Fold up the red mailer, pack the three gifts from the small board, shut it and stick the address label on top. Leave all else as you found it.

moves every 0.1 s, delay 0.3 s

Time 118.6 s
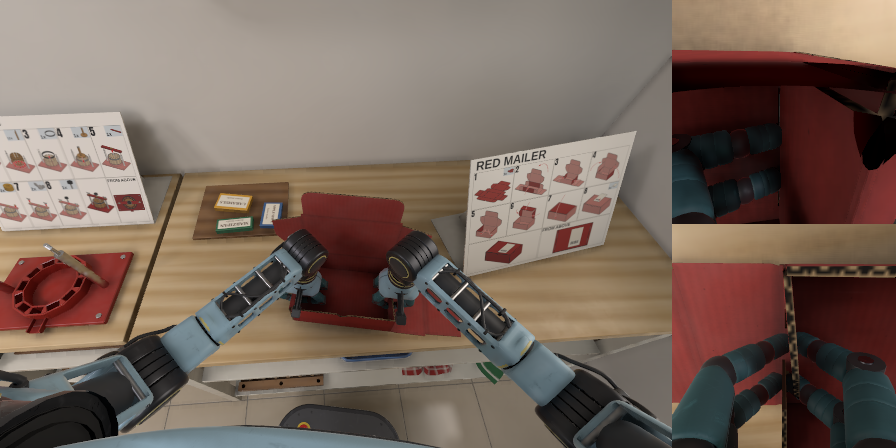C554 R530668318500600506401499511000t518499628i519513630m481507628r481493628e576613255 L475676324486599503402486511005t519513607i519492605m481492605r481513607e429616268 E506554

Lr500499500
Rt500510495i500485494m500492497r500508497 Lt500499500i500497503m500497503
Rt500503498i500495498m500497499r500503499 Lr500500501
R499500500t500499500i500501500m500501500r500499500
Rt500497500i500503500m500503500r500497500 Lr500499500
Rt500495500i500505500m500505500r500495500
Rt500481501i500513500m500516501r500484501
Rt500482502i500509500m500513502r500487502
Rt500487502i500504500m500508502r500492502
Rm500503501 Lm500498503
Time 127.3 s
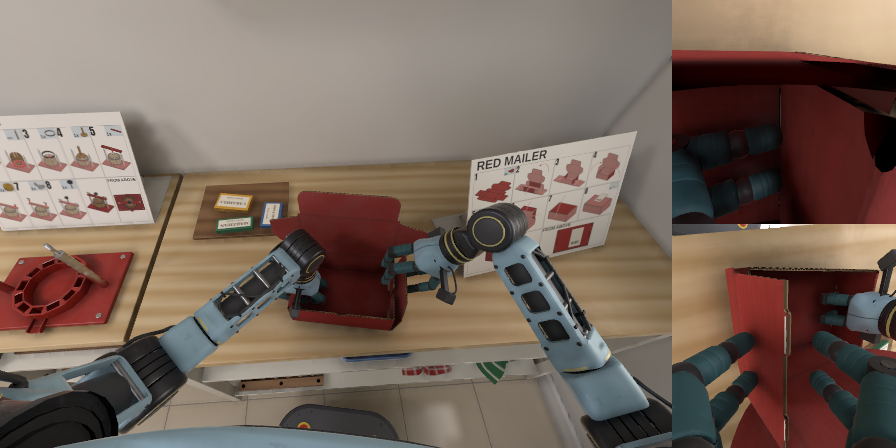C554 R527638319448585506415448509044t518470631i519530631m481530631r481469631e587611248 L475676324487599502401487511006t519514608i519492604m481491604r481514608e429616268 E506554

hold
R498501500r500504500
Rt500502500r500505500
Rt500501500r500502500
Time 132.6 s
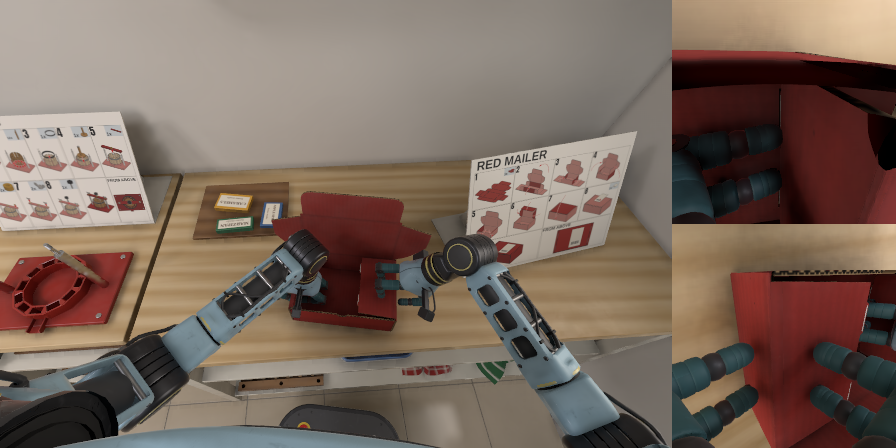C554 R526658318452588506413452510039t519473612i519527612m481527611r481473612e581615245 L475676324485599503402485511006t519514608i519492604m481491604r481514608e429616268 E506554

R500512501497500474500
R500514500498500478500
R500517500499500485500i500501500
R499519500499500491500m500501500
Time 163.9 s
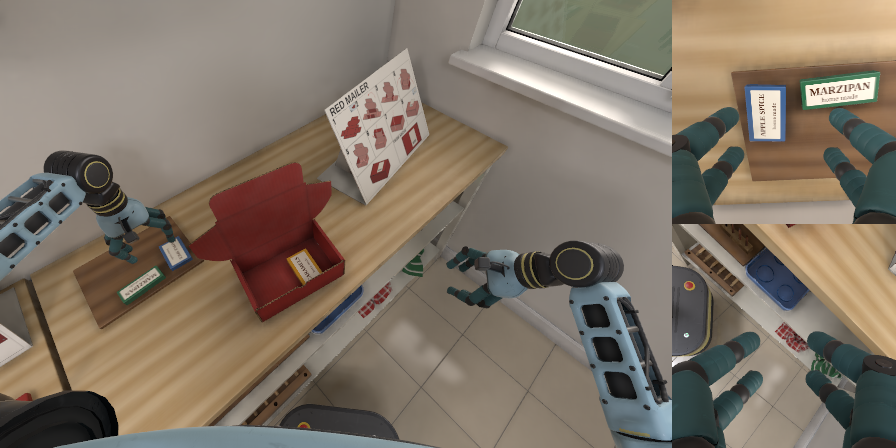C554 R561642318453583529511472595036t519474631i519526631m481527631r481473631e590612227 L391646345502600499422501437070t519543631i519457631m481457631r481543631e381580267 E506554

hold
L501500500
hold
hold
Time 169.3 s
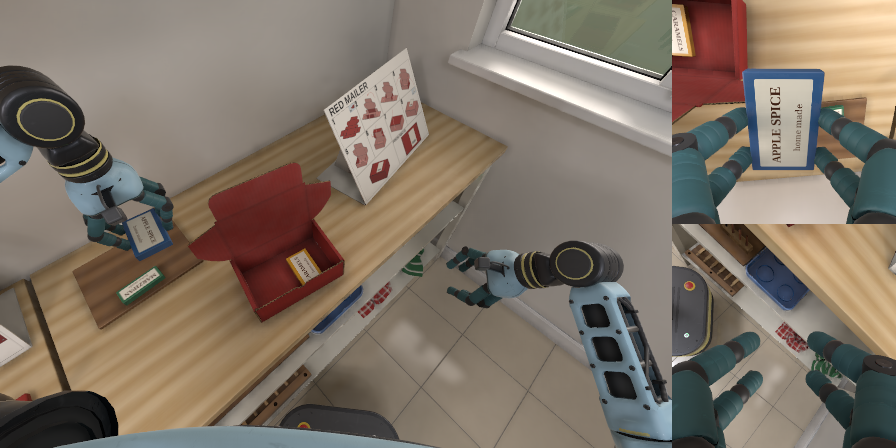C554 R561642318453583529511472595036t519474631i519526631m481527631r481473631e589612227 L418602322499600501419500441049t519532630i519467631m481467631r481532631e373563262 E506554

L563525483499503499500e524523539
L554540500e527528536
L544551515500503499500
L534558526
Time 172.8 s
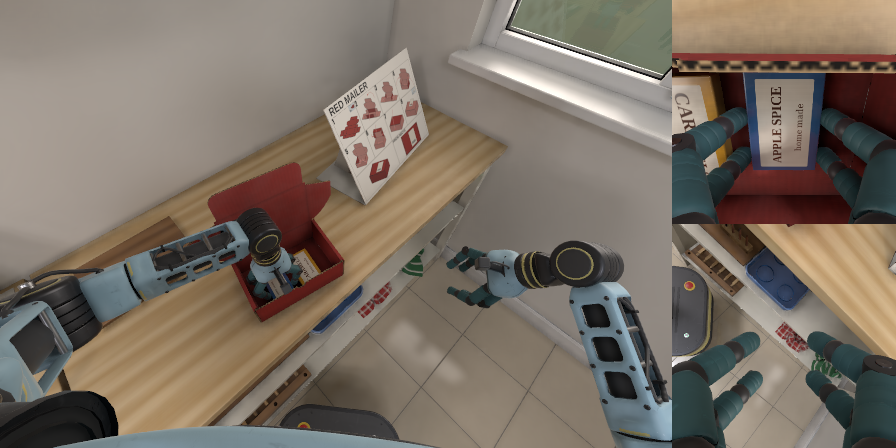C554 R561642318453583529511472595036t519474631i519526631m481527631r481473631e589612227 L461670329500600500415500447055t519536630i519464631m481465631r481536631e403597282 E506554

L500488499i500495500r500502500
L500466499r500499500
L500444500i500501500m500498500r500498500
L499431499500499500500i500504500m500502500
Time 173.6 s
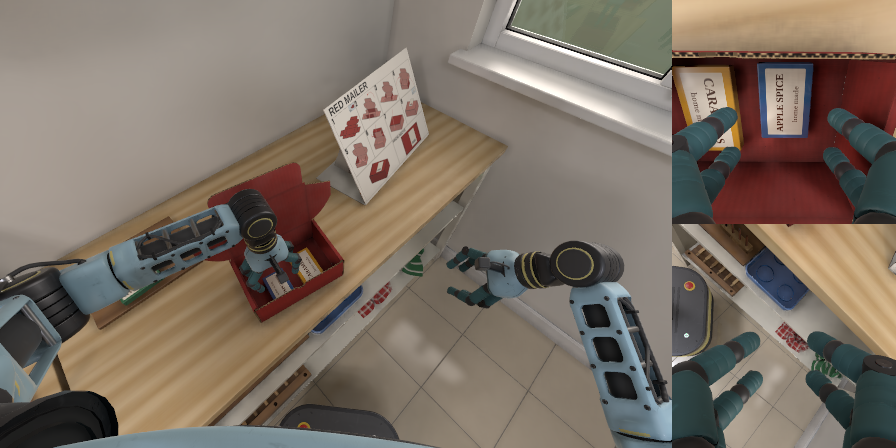C554 R561642318453583529511472595036t519474631i519526631m481527631r481473631e589612226 L461654329500600500416500446069t519542631i519457631m481455631r481542631e400593283 E506554

L460484472499475500500
L459489471499474501500
L459491471499474501500
L459492471499474501500
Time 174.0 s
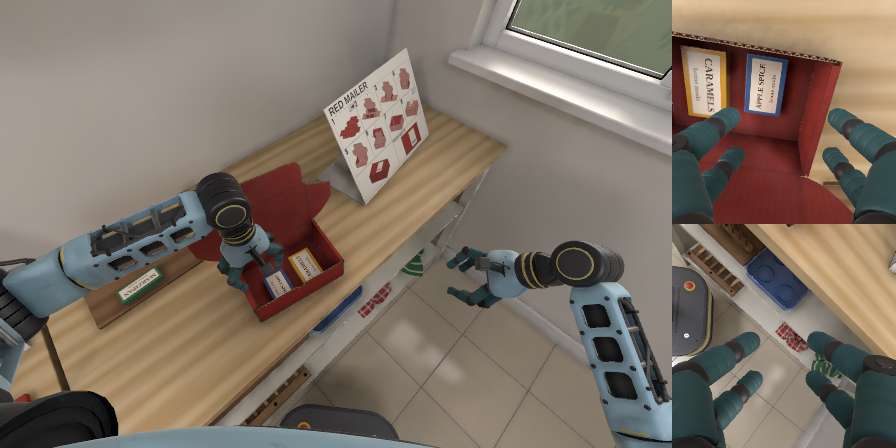C554 R561642318453583529511472595036t519474631i519526631m481527631r481473631e589612226 L453642324501600501427501432068t519542631i519458631m481458631r481542631e392588279 E506554

L458492471499474500500
L458492471499474500500
L458492473500473500500
L459493476500473500500
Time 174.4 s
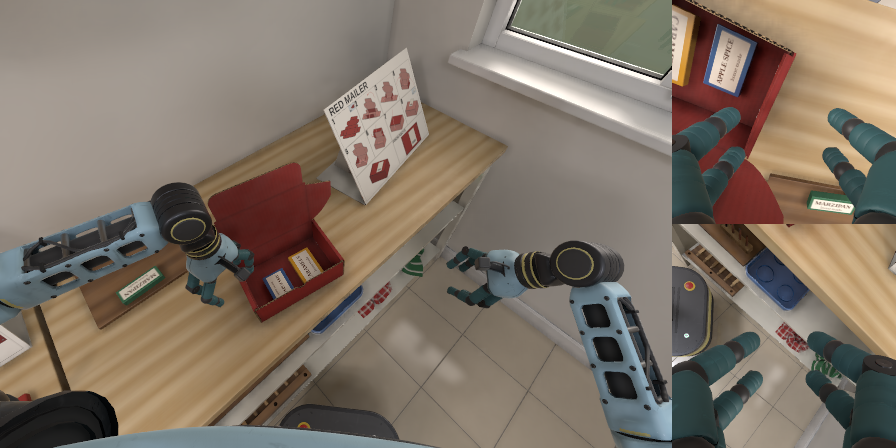C554 R561642318453583529511472595036t519474631i519526631m481527631r481473631e589612227 L441639315500600500448500415067t519542631i519458631m481458631r481542631e381580270 E506554

L459495482499474500500
L459498490499474500500
L458502499499474500500
L458506508500474501500
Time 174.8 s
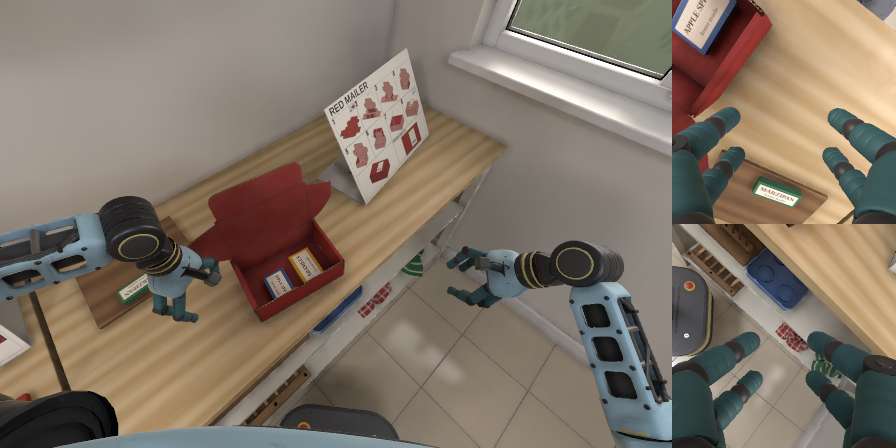C554 R561642318453583529511472595036t519474631i519526631m481527631r481473631e589612227 L428637308500600501474501403067t519542631i519458631m481458631r481542631e373563260 E506554

L457508515500474501500
L457510519500474501500
L457511521500474500500
L457511522500474500500
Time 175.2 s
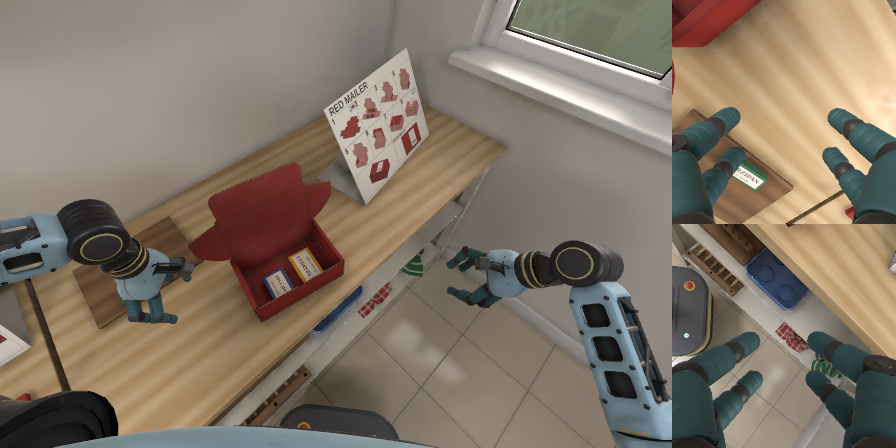C554 R561642318453583529511472595036t519474631i519526631m481527631r481473631e589612227 L415638308500600500501500400067t519542631i519458631m481458631r481542631e371549255 E506554

L457511522501474500500
L457511522501474501500
L457511522501474501500
L457511522500474501500
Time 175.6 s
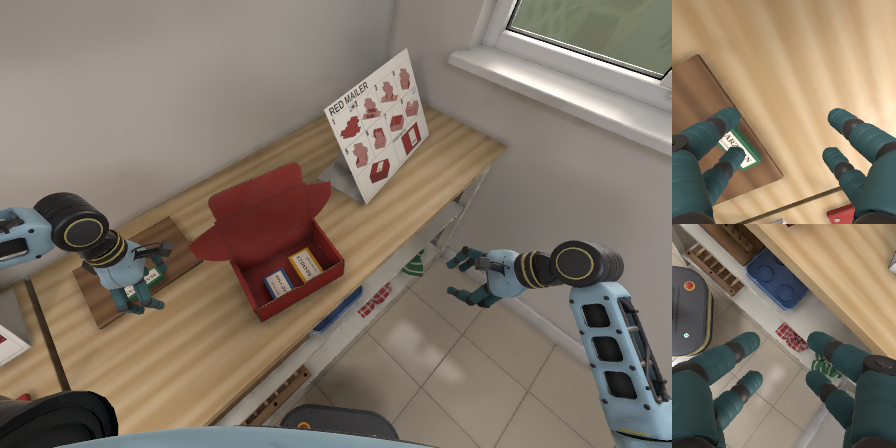C554 R561642318453583529511472595036t519474631i519526631m481527631r481473631e589612227 L402641314501600499529499404067t519542631i519458631m481458631r481542631e371549255 E506554

L458511522500474501500
L458511521500474501500
L465509517501478501500
L477505511501485501500
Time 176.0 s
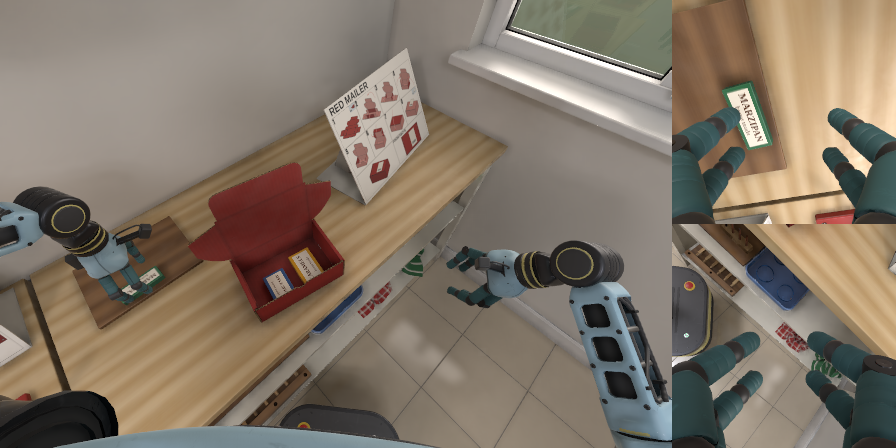C554 R561642318453583529511472595036t519474631i519526631m481527631r481473631e589612227 L388645322501600499554499416067t519542631i519458631m481458631r481542631e371553256 E506554

hold
hold
hold
hold
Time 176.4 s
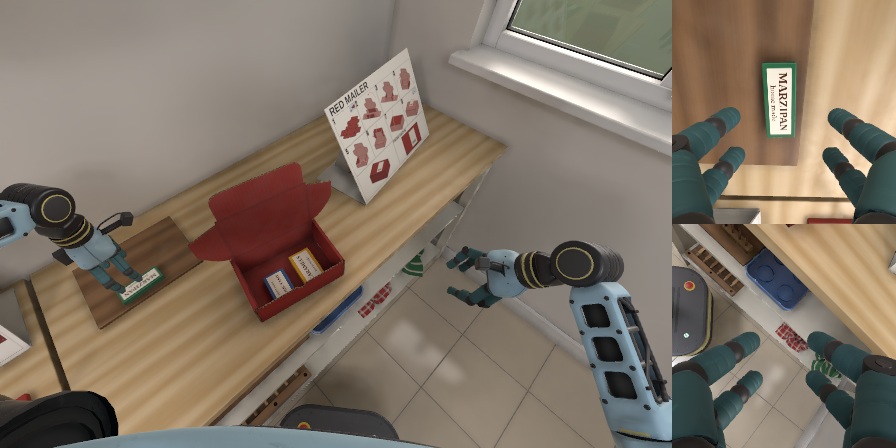C554 R561642318453583529511472595036t519474631i519526631m481527631r481473631e590612226 L378648327501600499572499430067t519542631i519458631m481458631r481542631e372559258 E506554

hold
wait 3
L501498499
hold
hold
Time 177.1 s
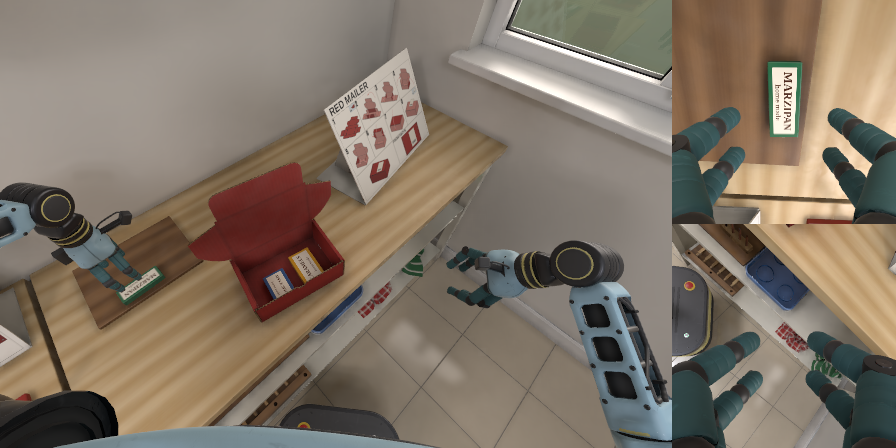C554 R561642318453583529511472595036t519474631i519526631m481527631r481473631e589612227 L378648327500600500573500431067t519542631i519458631m481458631r481542631e372560258 E506554

L501512500t500497500i500504500m500504500r500496500
L502525501t500492500i500512499m500512499r500489499
L502536501500501500500t500496500i500505500m500505500r500495500
L502538501t500501500i500498500m500498500r500502500
L502534500
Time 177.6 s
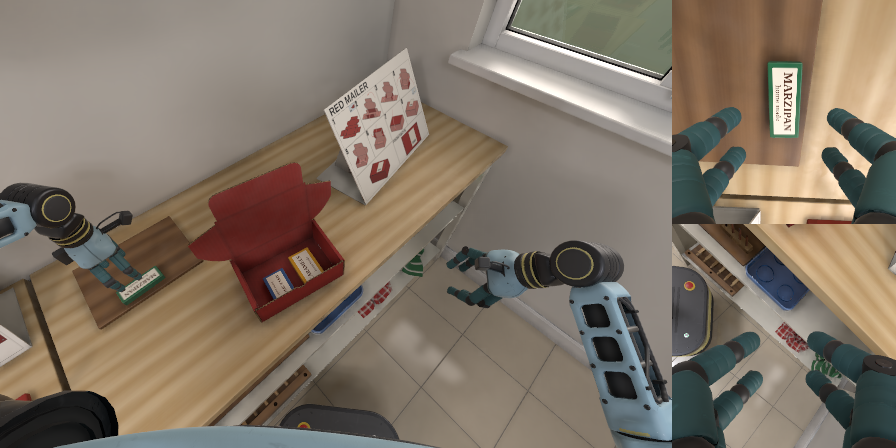C554 R561642318453583529511472595036t519474631i519526631m481527631r481473631e589612227 L378649327500600500573500431064t519540631i519460631m481460631r481540631e372560259 E506554

L501529500
L501525499
L501522499
L501516499
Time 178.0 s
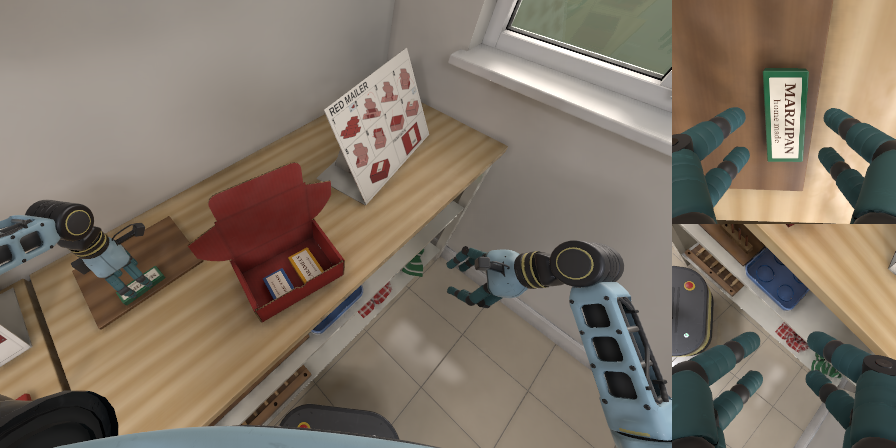C554 R561642318453583529511472595036t519474631i519526631m481527631r481473631e589612226 L378660328500600499572499431061t519539631i519461631m481462631r481539631e374568261 E506554

hold
hold
hold
hold
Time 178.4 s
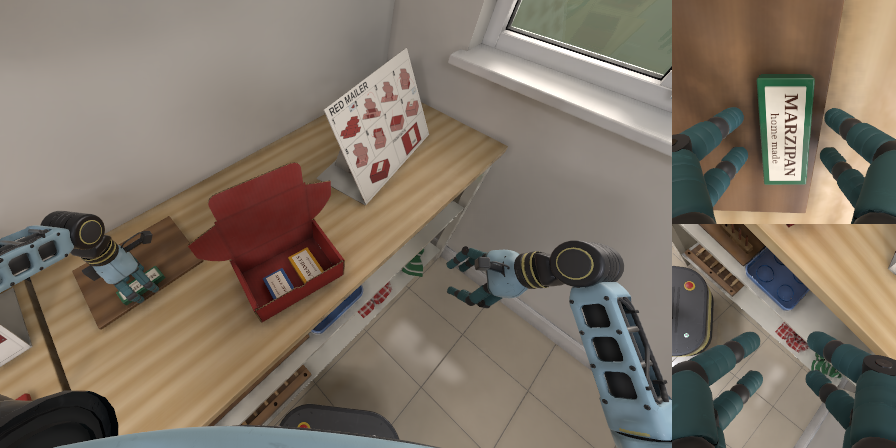C554 R561642318453583529511472595036t519474631i519526631m481527631r481473631e589612227 L378667328500600499572500431062t519539631i519461631m481461631r481539631e376573262 E506554

Lt500494500i500506500m500506500r500494500
Lt500487500i500512500m500512500r500488500
Li500512500m500512500r500488500
hold
Lt500495499i500509498m500509498r500491498
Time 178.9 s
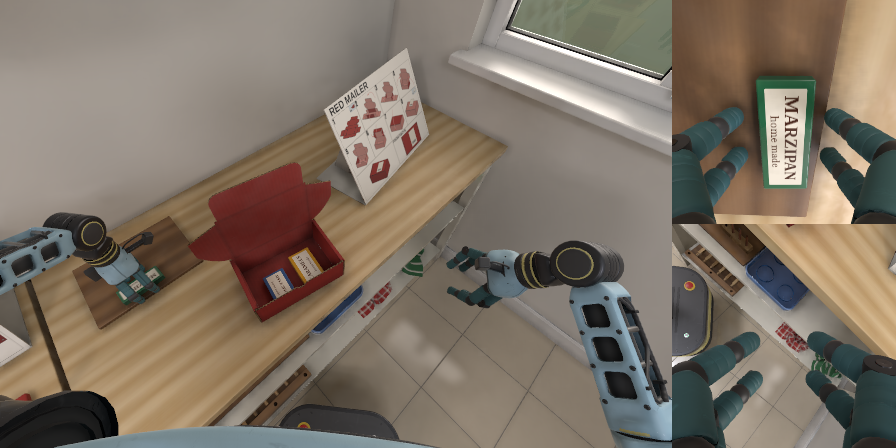C554 R561642318453583529511472595036t519474631i519526631m481527631r481473631e589612227 L378668328500600500572500431060t519538631i519461631m481462631r481539631e376574262 E506554

Lt500494499i500510498m500510498r500490498
Lt500493499i500511498m500510498r500489498
Lt500492499i500511498m500511498r500488498
Lt500492498i500513497m500512497r500487497
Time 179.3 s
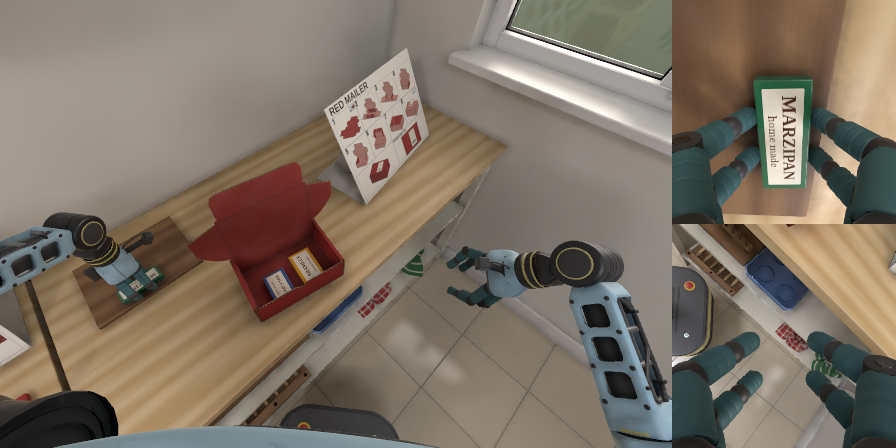C554 R561642318453583529511472595036t519474631i519526631m481527631r481473631e589612227 L378668328500600500572500431038t519527631i519473631m481473631r481527631e376574262 E506554

Lt500491497i500514496m500514496r500486496
Li500516496m500515496r500485496
Lt500490497i500517495m500517495r500484495
Lt500489498i500518495m500518495r500483495
L500497499t500488497i500520494m500519494r500482494
L500488499i500521494m500520494r500480494
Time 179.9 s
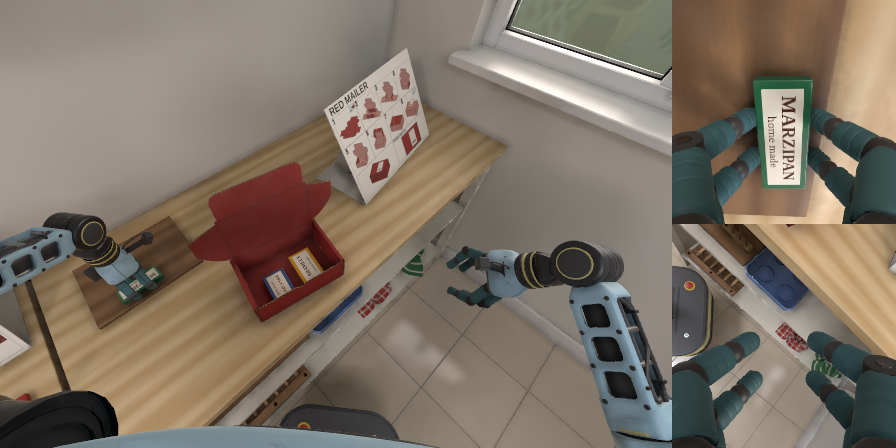C554 R561642318453583529511472595036t519474631i519526631m481527631r481473631e589612227 L378668328500600500572500431035t519525630i519474631m481475631r481525631e376574262 E506554

L500476499t500487496i500522493m500522493r500479493
L501457499t500486495i500523492m500523492r500478492
L503442497500502500500t500485495i500524491m500524491r500476491
L512438492500507500500t500484495i500526491m500525491r500475491
L523442486500513500500i500527490m500526490r500474490
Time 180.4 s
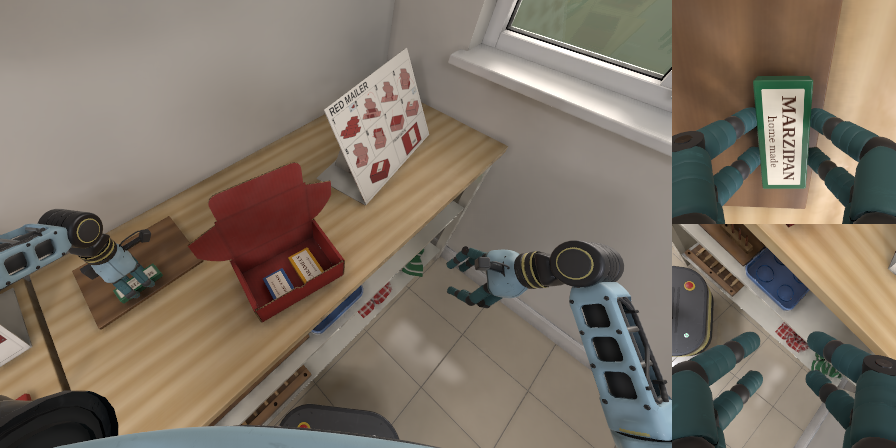C554 R561642318453583529511472595036t519474631i519526631m481527631r481473631e589612226 L378664328500600500572500431034t519525630i519474631m481475631r481525631e376572261 E506554

L533457480499519500500t500483494i500528489m500528489r500473489
L540472477499523500500t500482494i500529488m500529488r500472489
L543483475499526499500t500481493i500530487m500530487r500471488
L544488474499527499500i500531487m500531487r500470487
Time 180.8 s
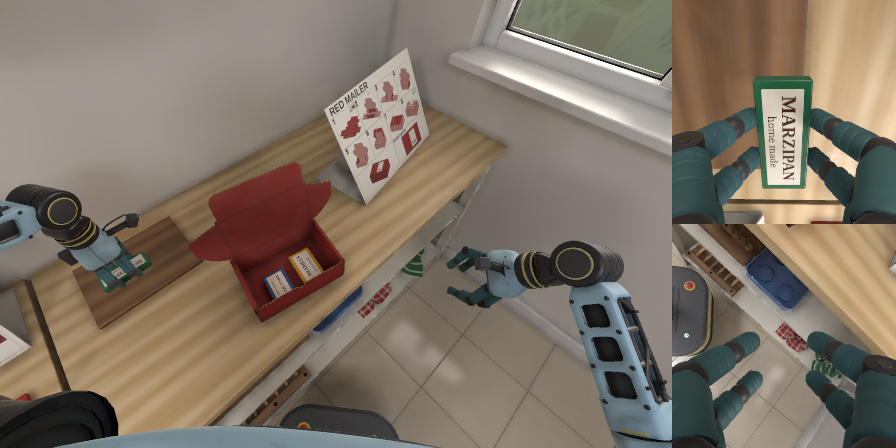C554 R561642318453583529511472595036t519474631i519526631m481527631r481473631e589612227 L382646326499600501566501425034t519524630i519474631m481475631r481525630e372559258 E506554

L544489474499527499500t500480493i500532486m500532486r500469487
L545490474499527499500i500533485m500533485r500468486
L545490474499527499500
L545490474500527499500
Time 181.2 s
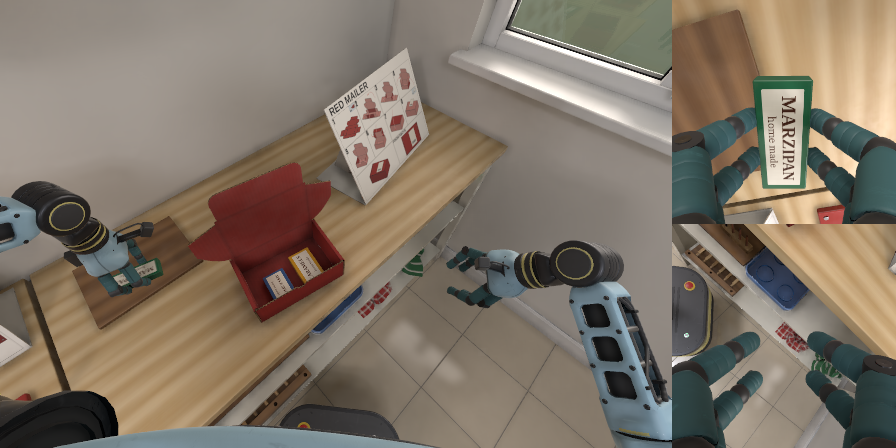C554 R561642318453583529511472595036t519474631i519526631m481527631r481473631e589612227 L394640319499600501544501410034t519524630i519474631m481475631r481525630e371550255 E506554

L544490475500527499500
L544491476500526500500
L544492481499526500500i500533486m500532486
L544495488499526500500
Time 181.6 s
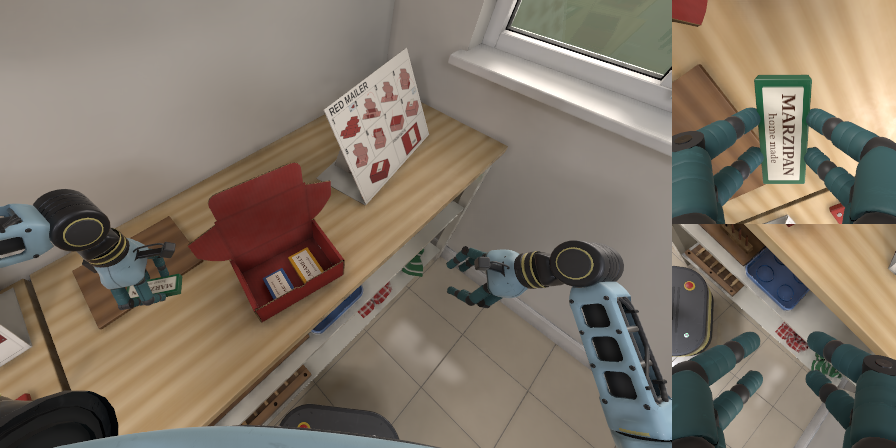C554 R561642318453583529511472595036t519474631i519526631m481527631r481473631e589612227 L408637311500600500517500401033t519524630i519475630m481475630r481525630e371547255 E506554

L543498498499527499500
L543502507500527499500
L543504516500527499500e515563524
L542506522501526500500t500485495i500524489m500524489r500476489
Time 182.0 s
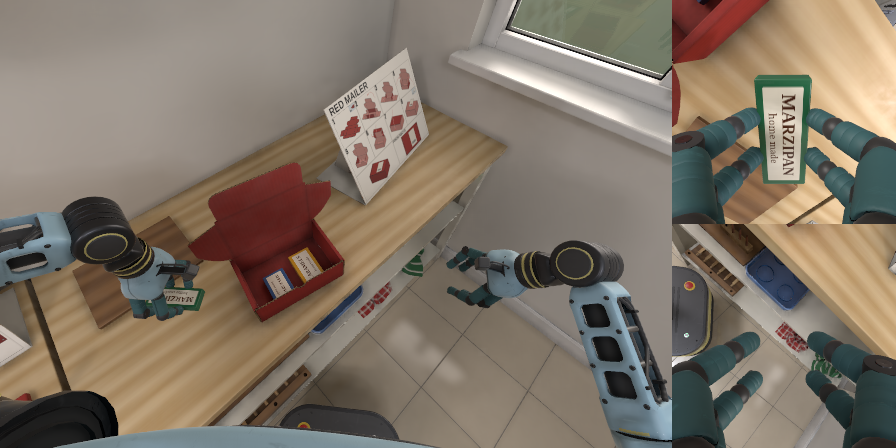C554 R561642318453583529511472595036t519474631i519526631m481527631r481473631e589612227 L421635306499600500489500401033t519524630i519475631m481475631r481525630e371550256 E506554

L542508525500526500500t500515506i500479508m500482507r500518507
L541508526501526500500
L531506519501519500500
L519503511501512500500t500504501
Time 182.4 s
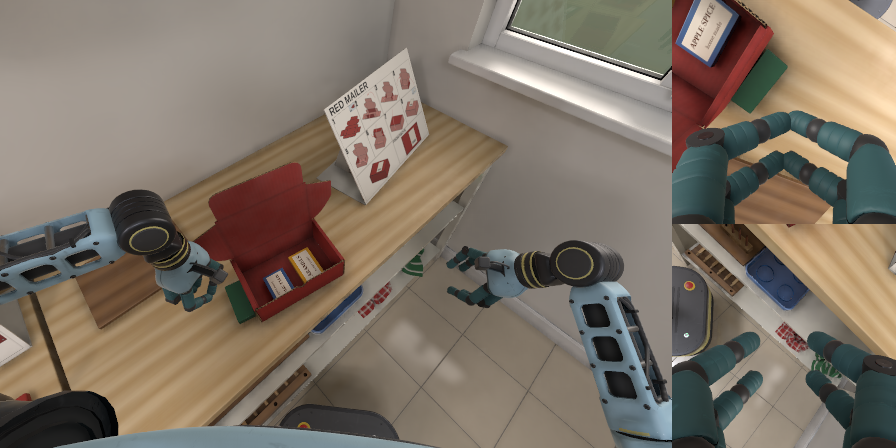C554 R561642318453583529511472595036t519474631i519526631m481527631r481473631e589612227 L434637311500600500461500408000t519509626i519498623m481494625r481506625e374568262 E506554

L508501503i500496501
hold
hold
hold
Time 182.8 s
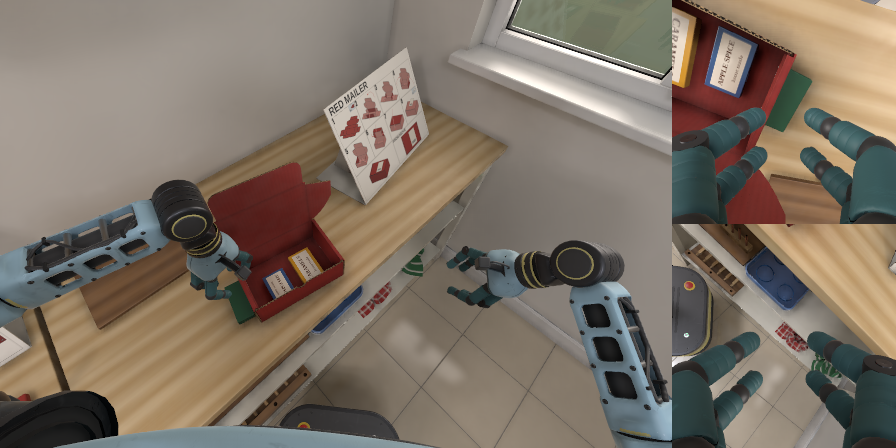C554 R561642318453583529511472595036t519474631i519526631m481527631r481473631e589612226 L443639317500600500444500417029t519523631i519478630m481478631r481522631e382581270 E506554

L498501498500492500500t500509500i500491500m500491500r500509500
L497502497500485500500t500521500i500479500m500479500r500521500
L495503495500478500500t500530500i500469500m500469500r500531500
L495503495500475500500t500529500i500467500m500467500r500533500
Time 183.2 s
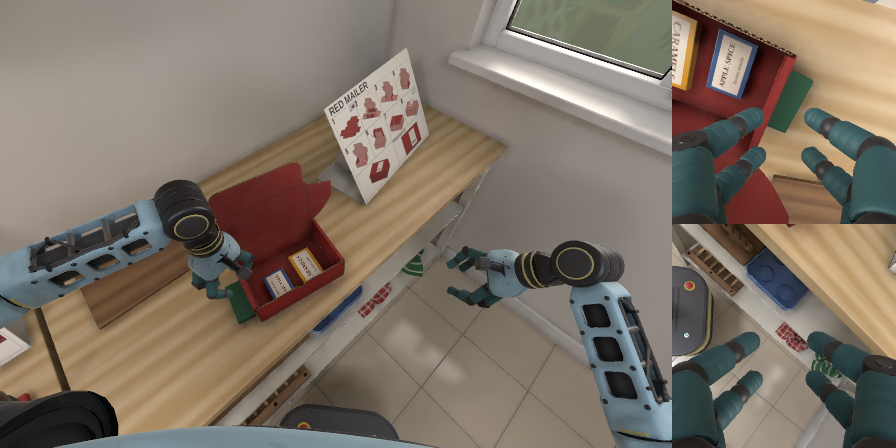C554 R561642318453583529511472595036t519474631i519526631m481527631r481473631e589612227 L443639317500600500443500418031t519524631i519476631m481477631r481523631e383582270 E506554

L494504495500474500500
L494504495500474500500t500511499
L494504495500474500500
L495504495500474500500t500502500
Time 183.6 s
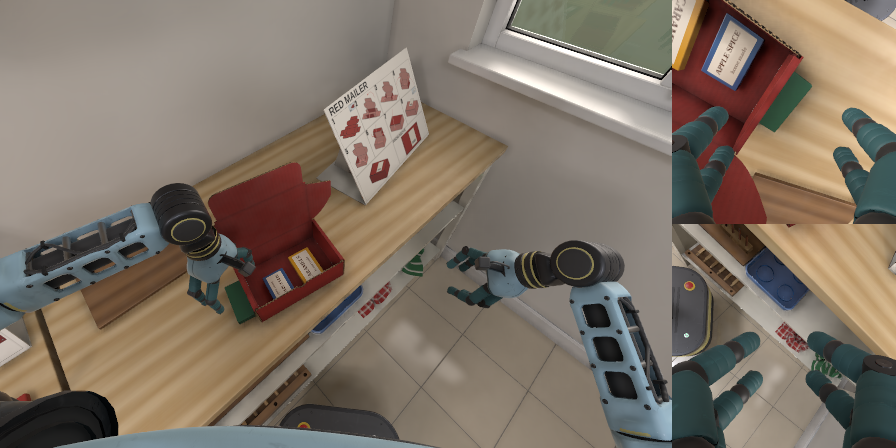C554 R561642318453583529511472595036t519474631i519526631m481527631r481473631e589612227 L442640316500600500462500407098t519557632i519443632m481444632r481556632e382581269 E506554

L495504495500474500500
L495504494500474500500
L495504495500474500500
L495504495500475500500
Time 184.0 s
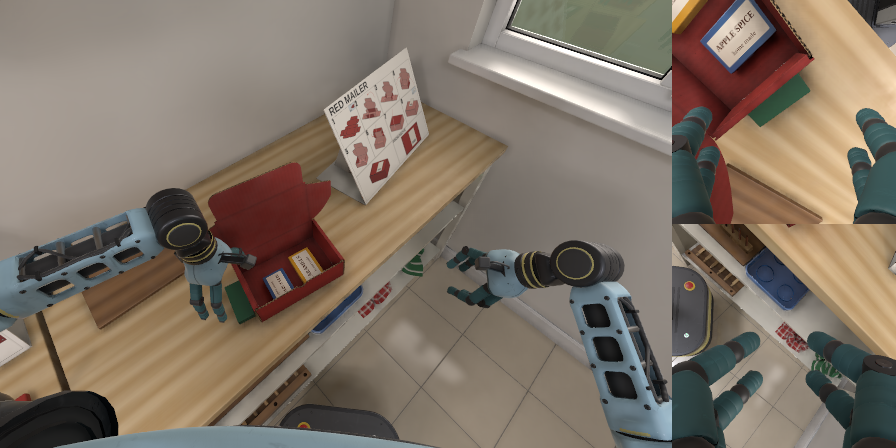C554 R561642318453583529511472595036t519474631i519526631m481527631r481473631e589612227 L440641315500600500490500401112t519564631i519436631m481436631r481564631e381581267 E506554

L495504495500475501500
L494504494500475501500
L494505494500474500500
L495508495501475500500
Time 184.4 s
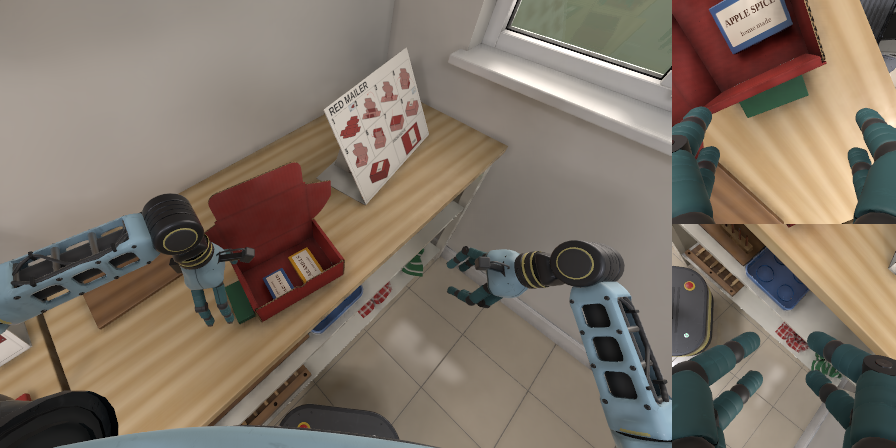C554 R561642318453583529511472595036t519474631i519526631m481527631r481473631e589612227 L439643313500600500517500401112t519564631i519436631m481436631r481564631e380581265 E506554

L496517496500480500500
L497527498500487500500
L498535499500493500500
L500536500
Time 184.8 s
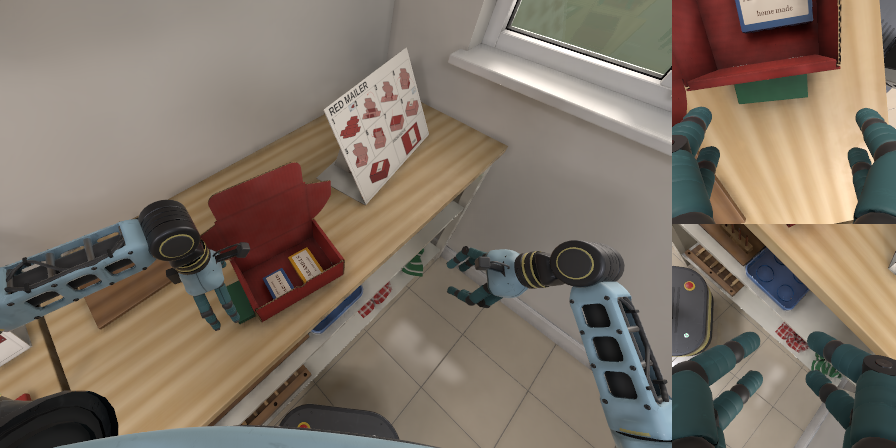C554 R561642318453583529511472595036t519474631i519526631m481527631r481473631e589612227 L437645312500600500543500410112t519564631i519436631m481436631r481564631e379580263 E506554

L500527500
hold
L500506499
hold
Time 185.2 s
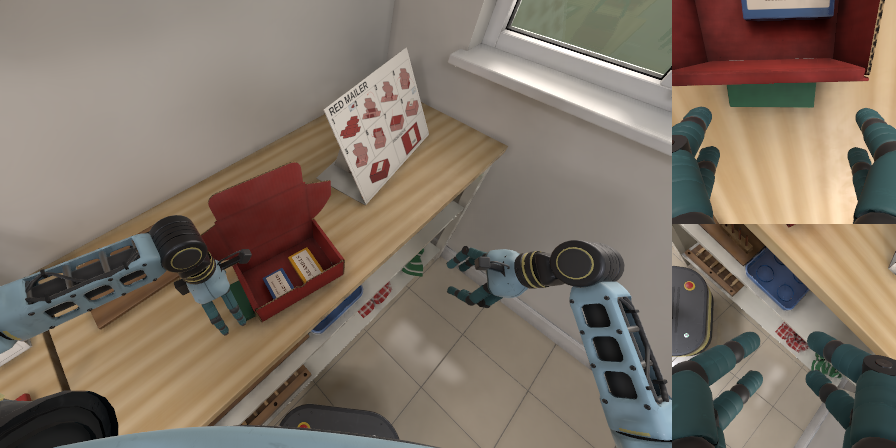C554 R561642318453583529511472595036t519474631i519526631m481527631r481473631e589612227 L436655312500600499551499414112t519564631i519436631m481436631r481564631e380584262 E506554

hold
hold
L498513505
L497526510
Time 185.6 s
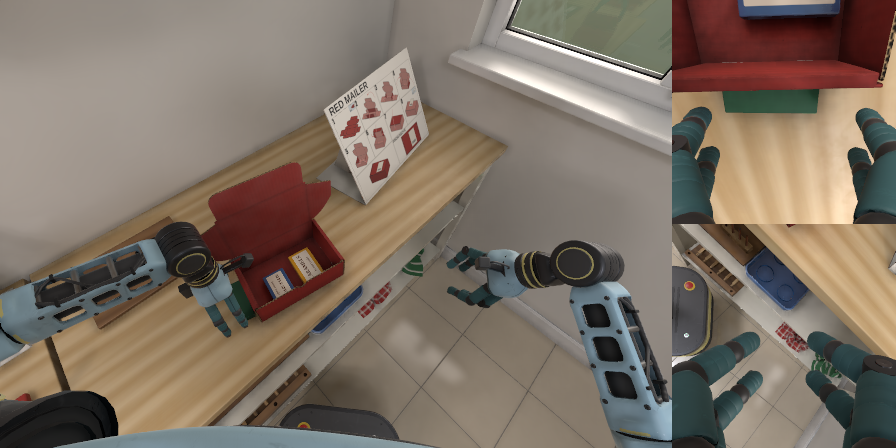C554 R561642318453583529511472595036t519474631i519526631m481527631r481473631e589612227 L436657312500600500551500414112t519564631i519436631m481436631r481564631e381585262 E506554

L497531511
L497527509
L498521505
L499516502
L499511500
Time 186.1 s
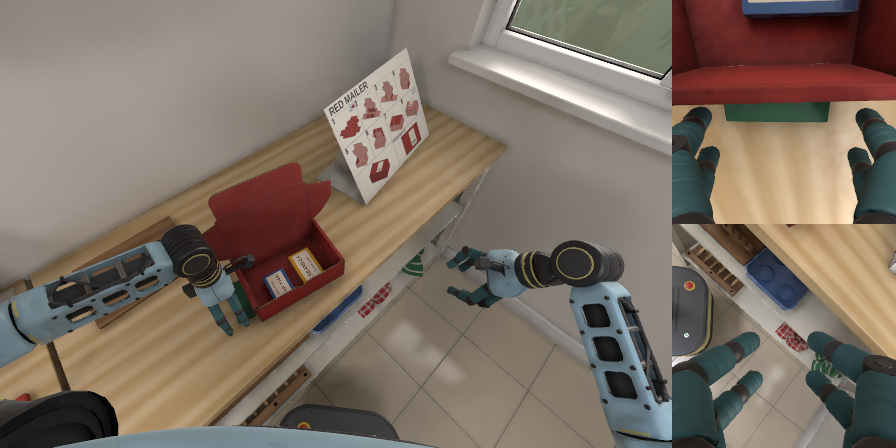C554 R561642318453583529511472595036t519474631i519526631m481527631r481473631e589612227 L436663314500600499551499414112t519564631i519436631m481436631r481564631e383589262 E506554

L500506499
hold
hold
hold
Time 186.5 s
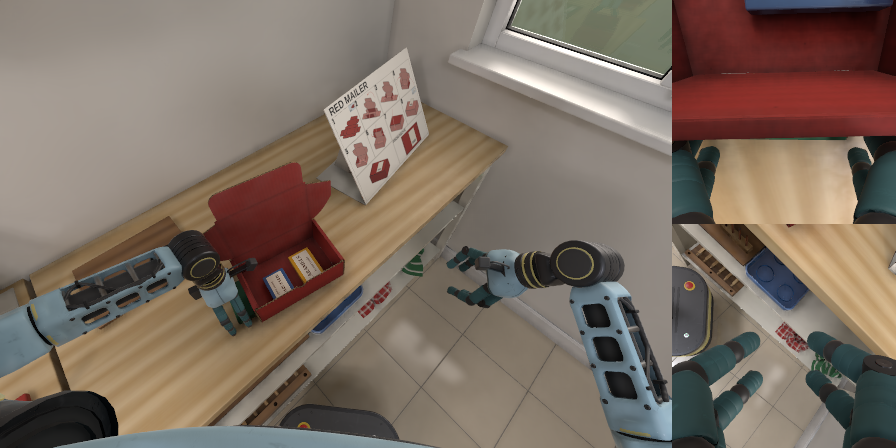C554 R561642318453583529511472595036t519474631i519526631m481527631r481473631e589612227 L435669316500600500551500414112t519564631i519436631m481436631r481564631e385591263 E506554

Lt500494500i500506500m500506500r500494500
Lt500488500i500512500m500512500r500488500
Lt500489500i500512500m500511500r500489500
Lt500497500i500506501m500506501r500494501
Lt500487502i500524503m500520502r500479502
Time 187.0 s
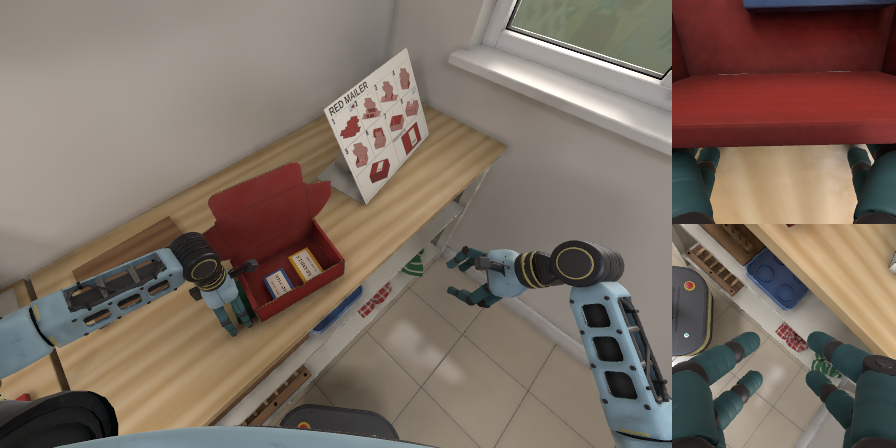C554 R561642318453583529511472595036t519474631i519526631m481527631r481473631e589612227 L435670316500600500551500414109t519562631i519437631m481437631r481563631e385592262 E506554

Lt500474502i500543500m500538499r500462499
Lt500467500i500550496m500544494r500456494
Lm500527496r500474496
L500500499t500468498i500545494m500512495r500489495
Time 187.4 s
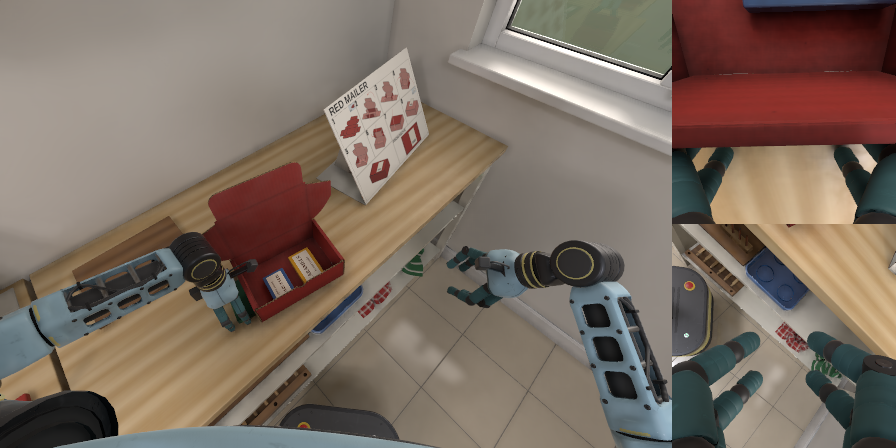C554 R561642318453583529511472595036t519474631i519526631m481527631r481473631e589612227 L435670316500600500551500414096t519556631i519444631m481451633r481549633e385592262 E506554

Lt500476499i500534498m500490501r500510501
Lt500483500i500525500m500480503r500520503
Lt500488501i500521501m500477503r500523503
Lt500490501i500518501m500481501r500519501
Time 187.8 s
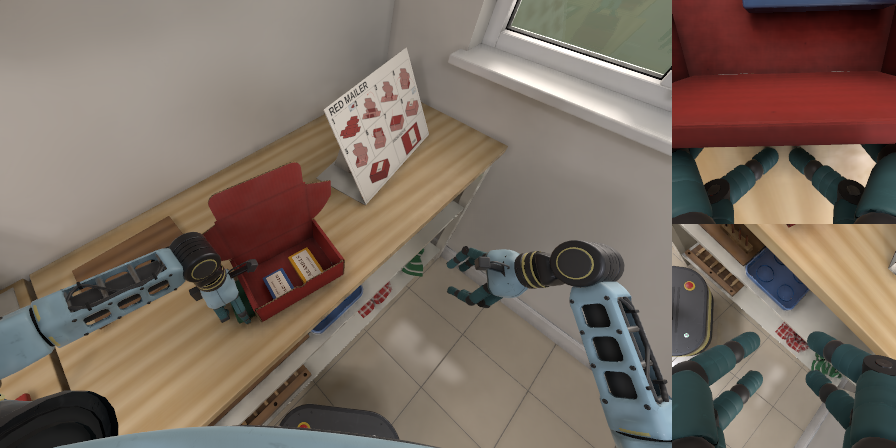C554 R561642318453583529511472595036t519474631i519526631m481527631r481473631e589612227 L435670316500600500551500414093t519554631i519445632m481488629r481512629e385592262 E506554

L500498499t500492501i500514501m500484500r500516500
L499493498t500493501i500512502m500488500r500512500
L499484496t500494501i500511502m500491500r500509500
L502467490i500510502
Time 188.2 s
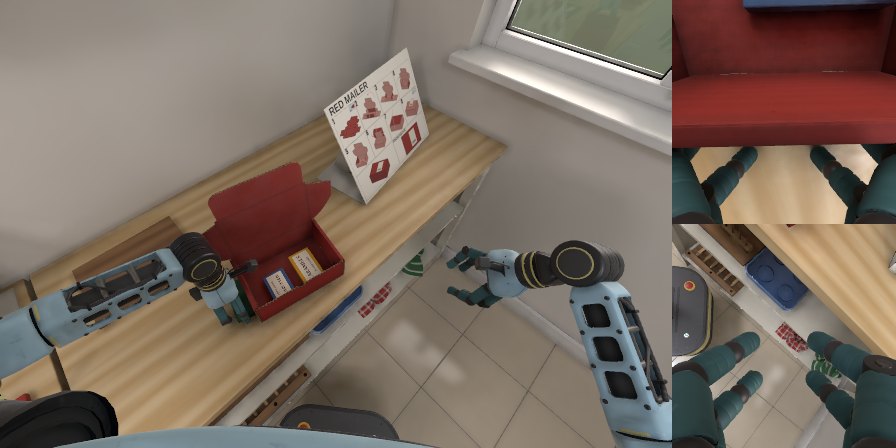C554 R561642318453583529511472595036t519474631i519526631m481527631r481473631e589612227 L435670316500600500551500414095t519554630i519443630m481467632r481533632e385592262 E506554

L505450485t500495501m500496500r500504500
L508439487500503500500
L509438493500507500500i500509502
L512453501500513500500t500492501i500513502m500503500r500497500
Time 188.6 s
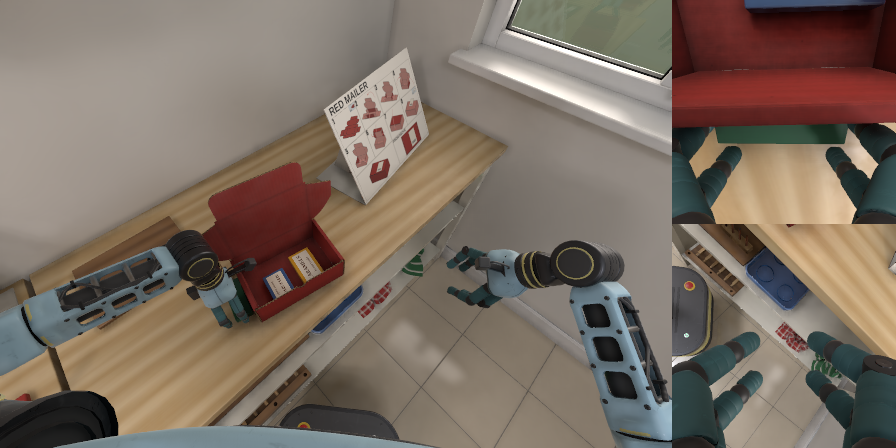C554 R561642318453583529511472595036t519474631i519526631m481527631r481473631e589612227 L435666315500600500551500414096t519554630i519442630m481455632r481545632e384589262 E506554

L515472507499519500500t500489501i500519502m500508500r500492500
L518488510499523500500t500488501i500521502m500509500r500491500
L520495512499525500500t500489501i500517502m500505500r500495500
L520498513500526500500t500491501i500515502m500499500r500501500
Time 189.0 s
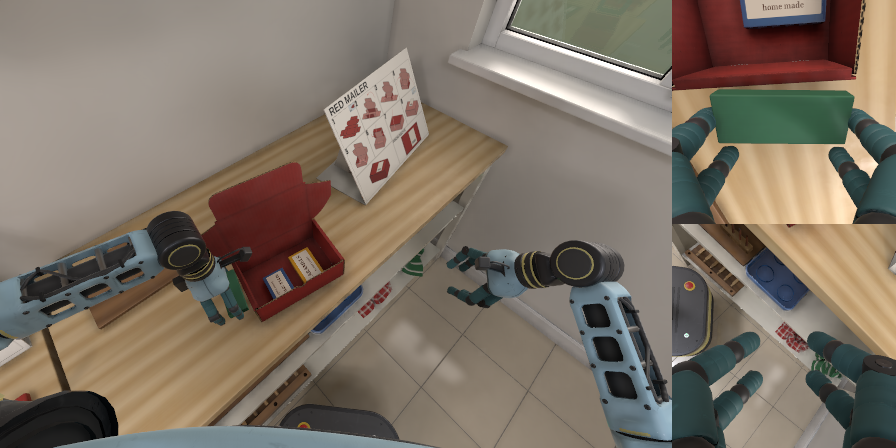C554 R561642318453583529511472595036t519474631i519526631m481527631r481473631e589612227 L438648313500600501546501411096t519554630i519442630m481453632r481547632e380583263 E506554

L520499513500526500500t500493501i500513502m500495500r500505500
L520499513501526500500i500511502m500494500r500506500
L519499512501526500500t500494501m500495500r500505500
L520499512501526500500i500510502m500496500r500504500
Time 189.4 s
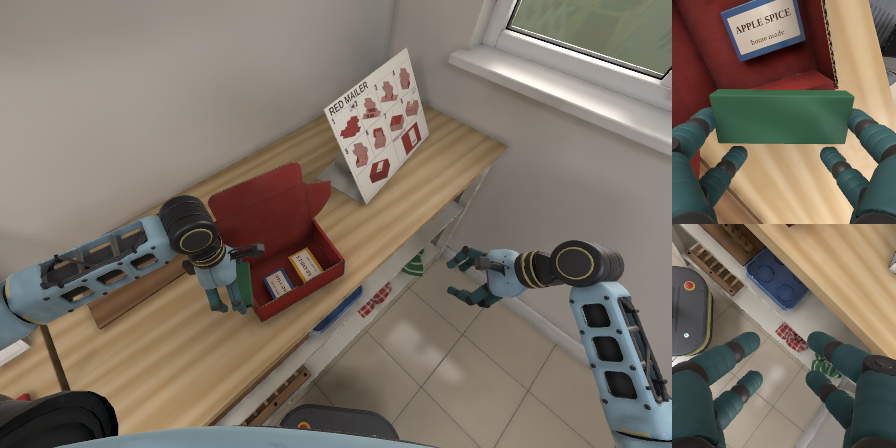C554 R561642318453583529511472595036t519474631i519526631m481527631r481473631e589612227 L443646316500600500522500402095t519554630i519443630m481460632r481540632e384587267 E506554

L519499512500526500500
L520500512500526500500
L520499513500525500500t500492501i500514502m500503500r500497500
L520500513501525500500t500490501i500517502m500506500r500494500
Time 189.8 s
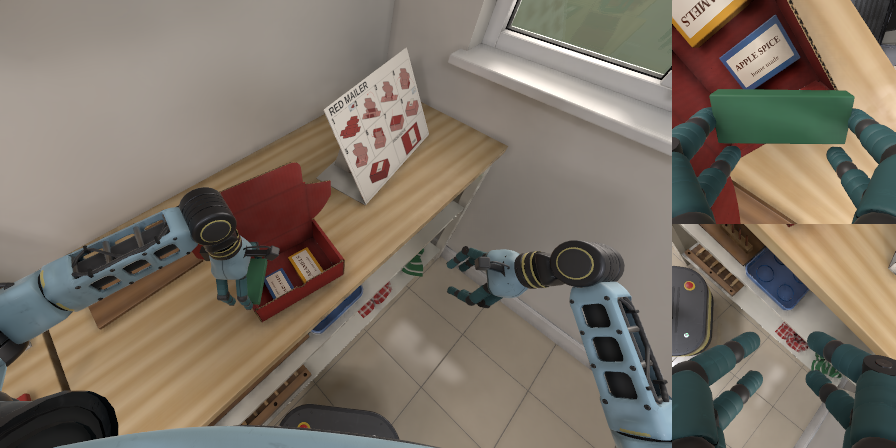C554 R561642318453583529511472595036t519474631i519526631m481527631r481473631e589612227 L449645320500600500494500400096t519554630i519442630m481454632r481546632e389590273 E506554

L519499513501526500500i500518502m500507500r500493500
L519499512500526499500i500516502m500503500r500497500
L519499512500526499500t500492501i500514502m500499500r500501500
L519499512500526499500t500493501i500512502m500496500r500504500
